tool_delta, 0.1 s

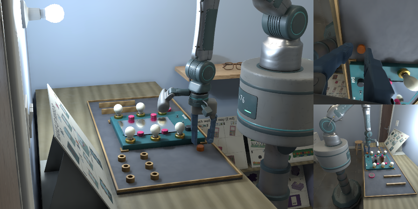R 145 617 1371, 0 100 0, -100 0 -3, 34. Base. Camera 663, 0 34 94, 100 -1 0

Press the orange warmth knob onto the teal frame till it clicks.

R500501518500500500500 B500500500
